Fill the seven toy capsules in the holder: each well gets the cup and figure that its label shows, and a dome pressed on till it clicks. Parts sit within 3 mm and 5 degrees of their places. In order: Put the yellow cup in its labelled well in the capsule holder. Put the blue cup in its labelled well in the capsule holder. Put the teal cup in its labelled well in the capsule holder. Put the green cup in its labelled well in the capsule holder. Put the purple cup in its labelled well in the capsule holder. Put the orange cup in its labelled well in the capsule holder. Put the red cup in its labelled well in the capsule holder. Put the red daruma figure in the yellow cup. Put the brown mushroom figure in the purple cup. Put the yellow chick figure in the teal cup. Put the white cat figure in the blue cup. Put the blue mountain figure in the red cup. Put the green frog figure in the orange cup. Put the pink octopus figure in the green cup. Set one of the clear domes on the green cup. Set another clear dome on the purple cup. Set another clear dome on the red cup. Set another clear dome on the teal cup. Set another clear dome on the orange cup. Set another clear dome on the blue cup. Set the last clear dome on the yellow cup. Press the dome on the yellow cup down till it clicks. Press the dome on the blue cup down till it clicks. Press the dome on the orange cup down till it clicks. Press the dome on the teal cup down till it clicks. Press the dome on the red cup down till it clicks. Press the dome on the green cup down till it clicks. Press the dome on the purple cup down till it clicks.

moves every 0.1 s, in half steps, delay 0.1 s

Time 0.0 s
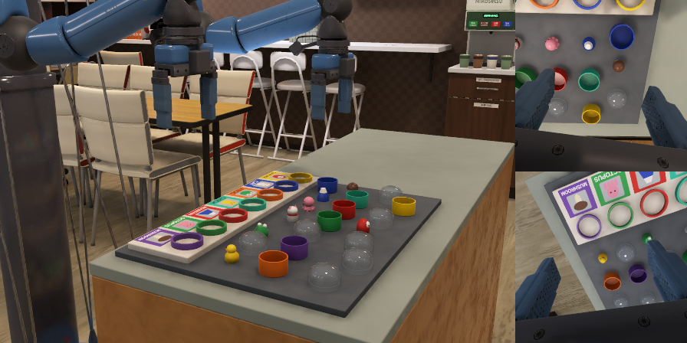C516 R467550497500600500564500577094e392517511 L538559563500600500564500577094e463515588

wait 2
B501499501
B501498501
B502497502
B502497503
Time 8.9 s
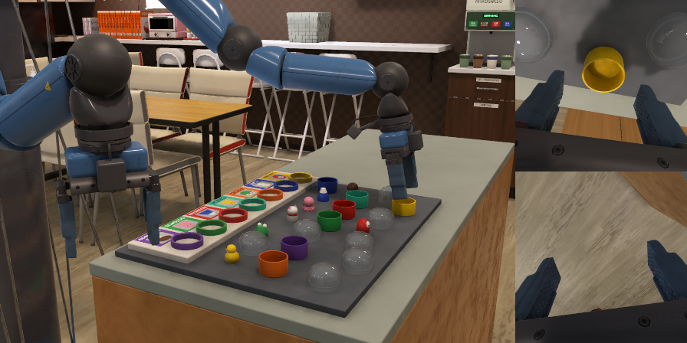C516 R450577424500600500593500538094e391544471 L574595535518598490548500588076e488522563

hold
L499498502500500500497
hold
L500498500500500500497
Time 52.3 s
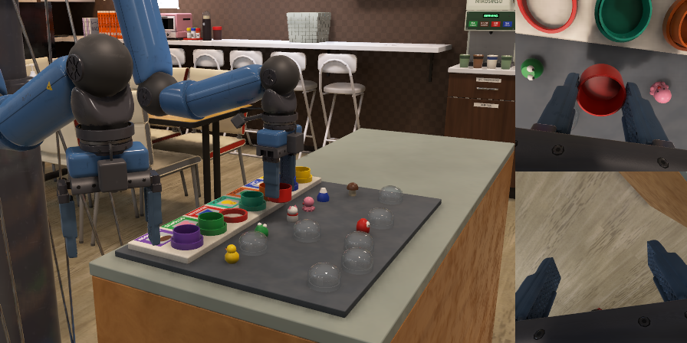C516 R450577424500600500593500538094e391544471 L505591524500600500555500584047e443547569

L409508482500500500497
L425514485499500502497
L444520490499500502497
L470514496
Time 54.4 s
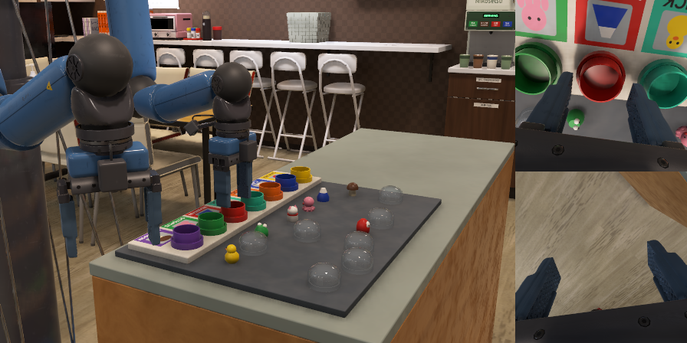C516 R450577424500600500593500538094e391544471 L486593520500600500555500583059e430550576

L598488478
L605496477500500500496
L605498477
L603496476499500497497
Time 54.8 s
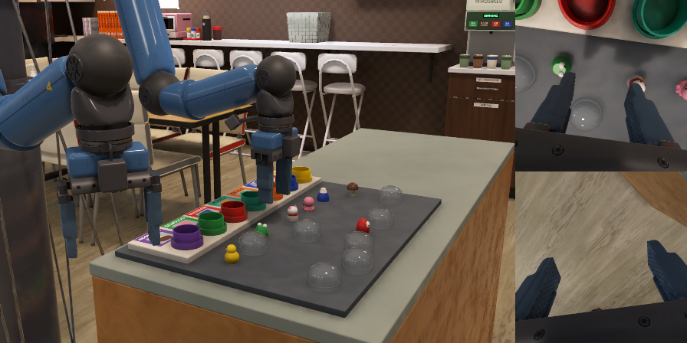C516 R450577424500600500593500538094e391544471 L508591515499600500555500584054e445546565

L603498476
L603502476501500498497
L603506478
L599512477498502499497
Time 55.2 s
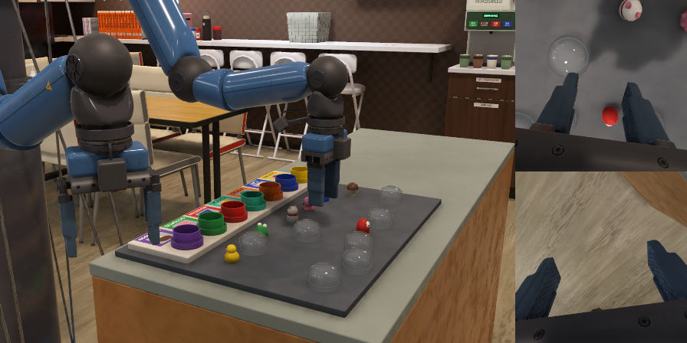C516 R450577424500600500593500538094e391544471 L531591510500600500555500584048e463538556

L583522480
L560526486499500497497
L530518493
L508506496501500498497
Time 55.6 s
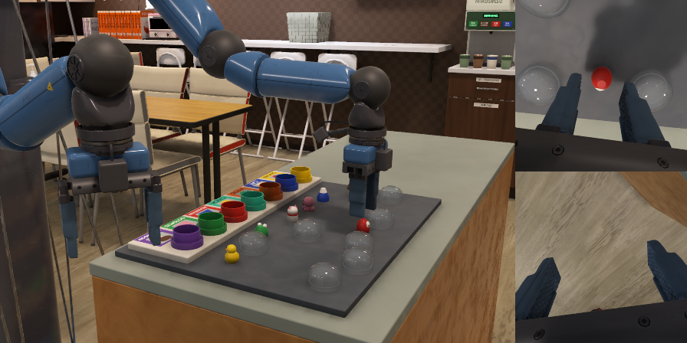C516 R450577424500600500593500538094e391544471 L547595506500600499555501583042e479524548

L500500500
L498500499500500500497
hold
L500500500500500500497
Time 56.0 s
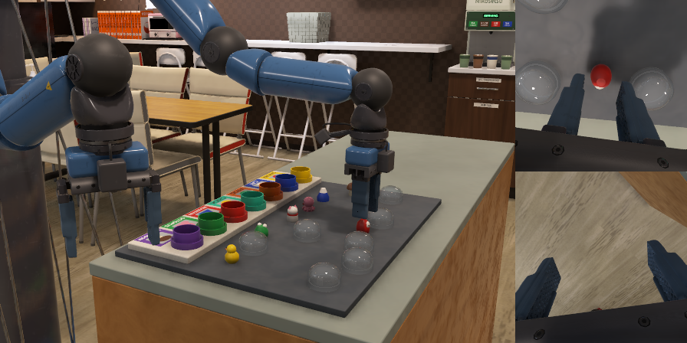C516 R450577424500600500593500538094e391544471 L547596506500600500556500583036e481523547

L500500500
L498508499
L498516499
L500520500
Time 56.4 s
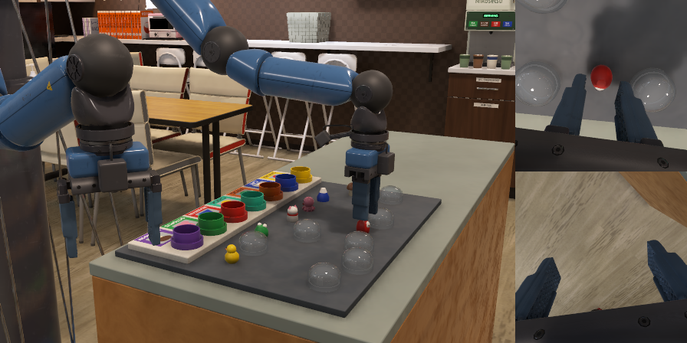C516 R450577424500600500593500538094e391544471 L547597506500600500556500583033e481522547

L500520500499498497497
L500512500
L500504500500500500497
L500500500
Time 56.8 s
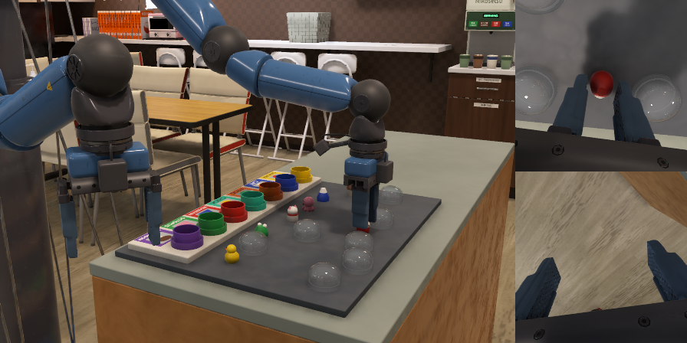C516 R450577424500600500593500538094e391544471 L547601506501600500555500584027e481522547

L500500500500500500497
hold
L500498500500500500497
hold
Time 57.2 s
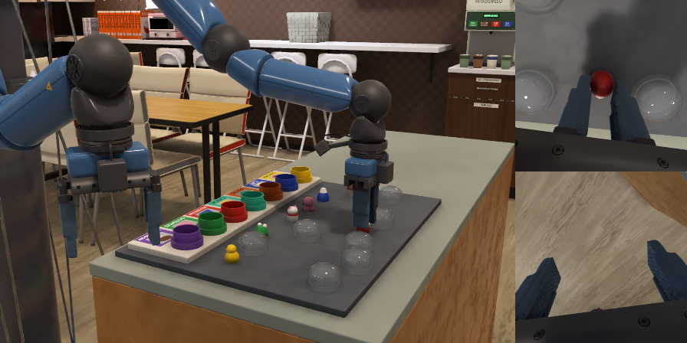C516 R450577424500600500593500538094e391544471 L547601506500600500555500584023e481522547

L499496502
L498476506
L494456517
L486448542
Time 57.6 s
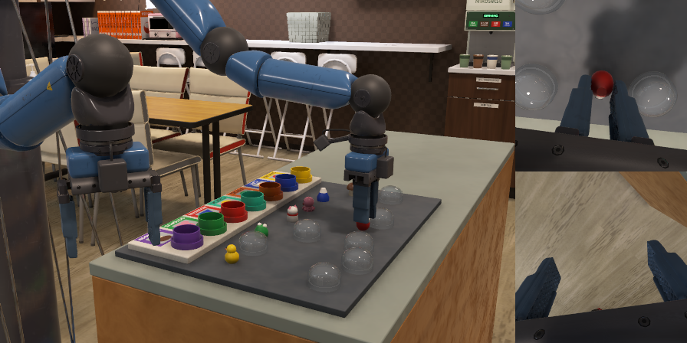C516 R450577424500600500593500538094e391544471 L547597507500600500555500583023e480523548

L479448567
L475460585
L472474594
L469486597
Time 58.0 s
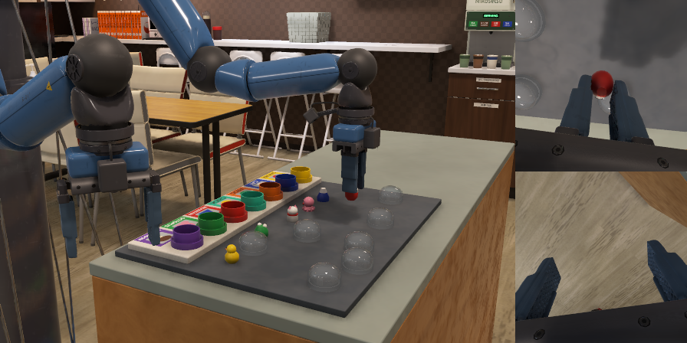C516 R450577424500600500593500538094e391544471 L543587522501600499555500584023e472533557

L469494597
L471500598
L471500598
L471500598
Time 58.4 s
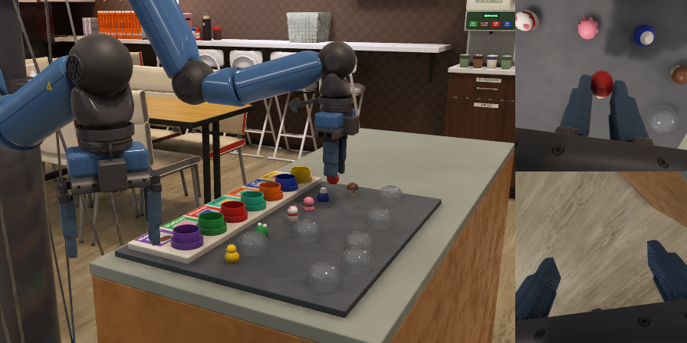C516 R450577424500600500593500538094e391544471 L536586543501600499555500584023e463541568

L471500598
L470502595
L470502595
L472504596
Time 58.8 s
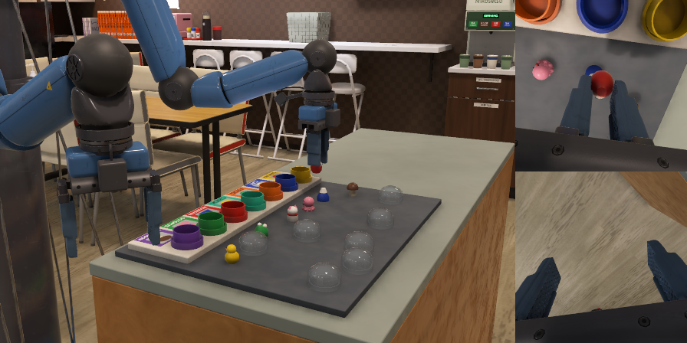C516 R450577424500600500593500538094e391544471 L530586565500600499555501583023e453545576

L473508592
L476514576
L483518557
L492512531502502501500
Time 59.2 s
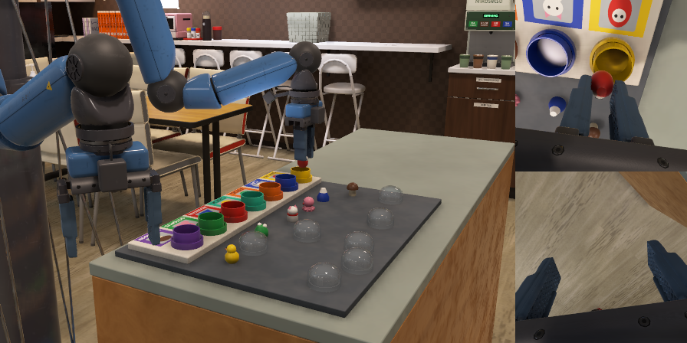C516 R450577424500600500593500538094e391544471 L524589583500600499555501584023e446548582

L497504509
hold
hold
hold
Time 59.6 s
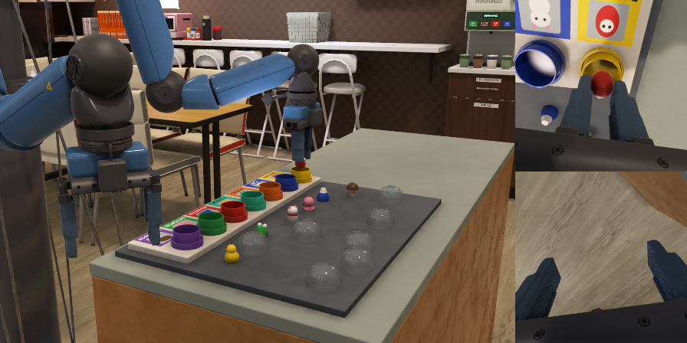C516 R450577424500600500593500538094e391544471 L523590586500600500556500583023e445548582

L500510500
L500522500
L500524500
L498520499
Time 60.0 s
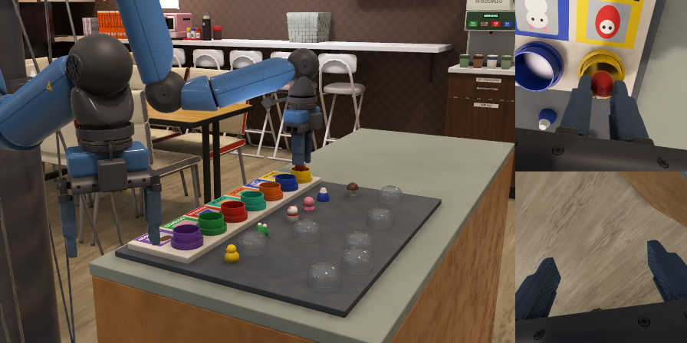C516 R450577424500600500593500538094e391544471 L523593586500600500556500583023e445548582

L500512500
L500504500500500500505
L500500500
hold
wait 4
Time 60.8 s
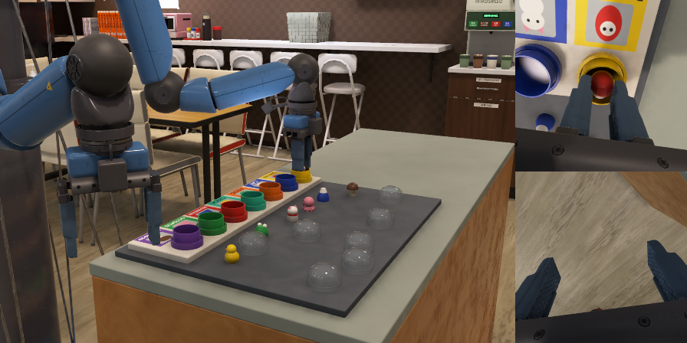C516 R450577424500600500593500538094e391544471 L523595585500600500556500583023e444548582

hold
hold
hold
hold
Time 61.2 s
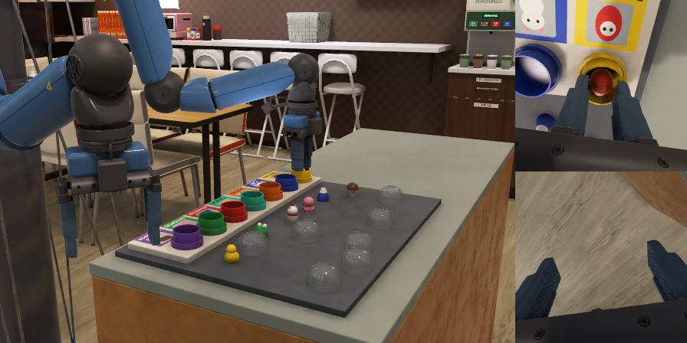C516 R450577424500600500593500538094e391544471 L523595585500600500556500583028e444548582

L519496487
L541492472500498500507
L561492457
L574496449
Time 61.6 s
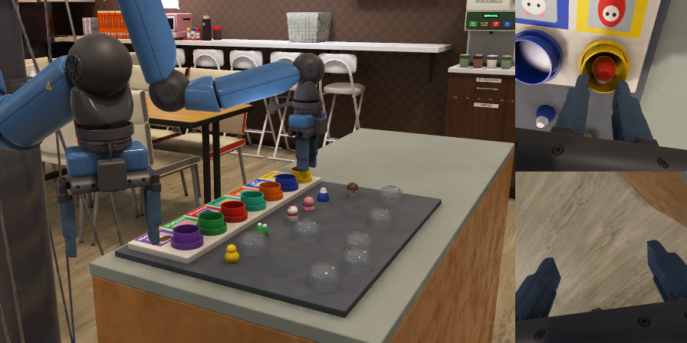C516 R450577424500600500593500538094e391544471 L528594583500600500555500583028e449547582

L580498445
L580500445
L569506454
L550510464
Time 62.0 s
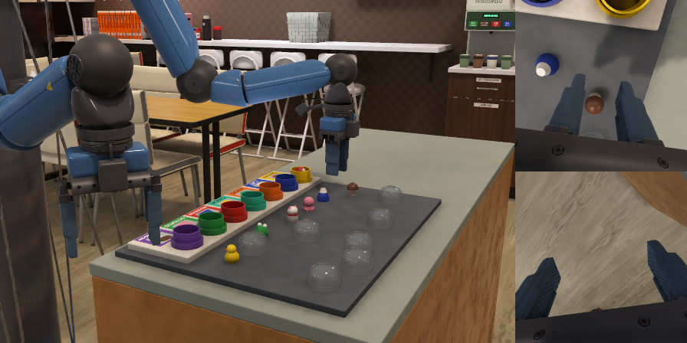C516 R450577424500600500593500538094e391544471 L545594571499600500555500584035e466540578

L527508482
L508502494
hold
hold
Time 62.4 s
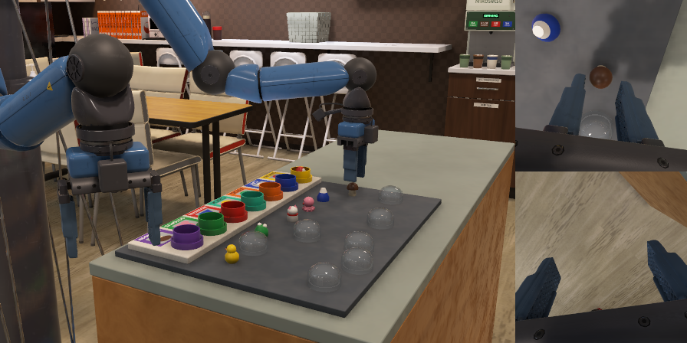C516 R450577424500600500593500538094e391544471 L552596566500600500555500584035e473536576

L498516499
L500532500498500499497
L500524500
L500508500
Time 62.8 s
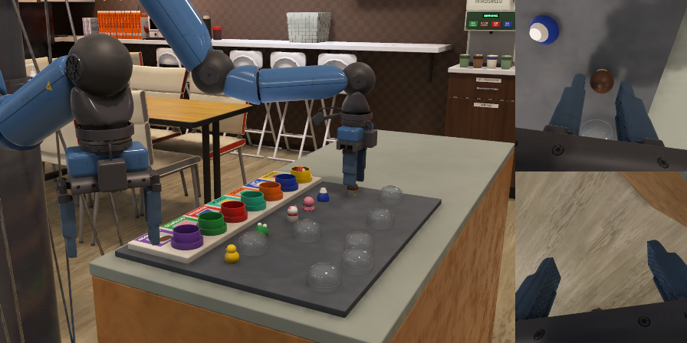C516 R450577424500600500593500538094e391544471 L552599566500600499555501584035e473536576

L500502500501500498497
hold
L498498499500500500497
hold
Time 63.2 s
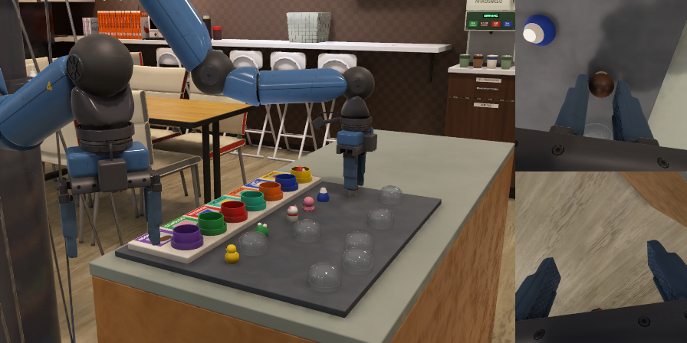C516 R450577424500600500593500538094e391544471 L552601566501600499555500584028e472537576

L500500500500500500497
hold
hold
L493474496
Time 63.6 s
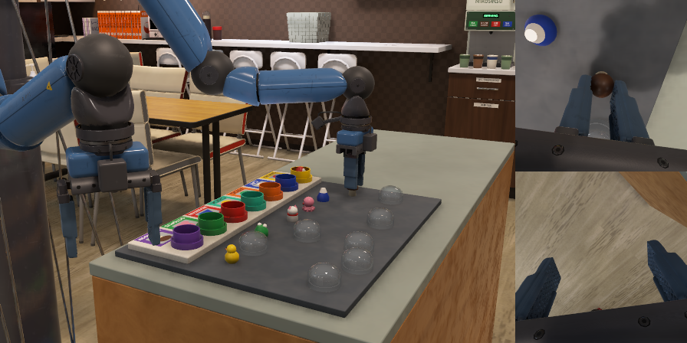C516 R450577424500600500593500538094e391544471 L552601566501600499555500584023e472537576

L484448486
L463442466
L440448448
L425462434
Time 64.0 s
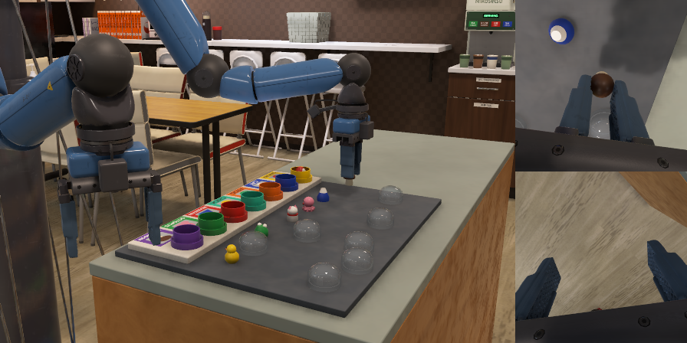C516 R450577424500600500593500538094e391544471 L548592562501600499555500584023e468539575

L421476429
L420488426
L420496426
L418500425499502502500
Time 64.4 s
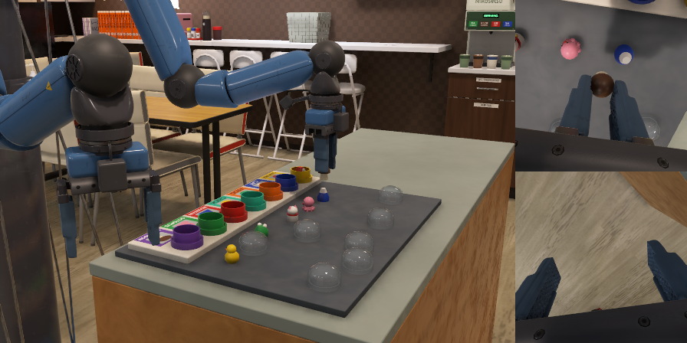C516 R450577424500600500593500538094e391544471 L531586547501600500555500584023e456544571

L418500425
L418500425499500502500
L418500425
L418500425
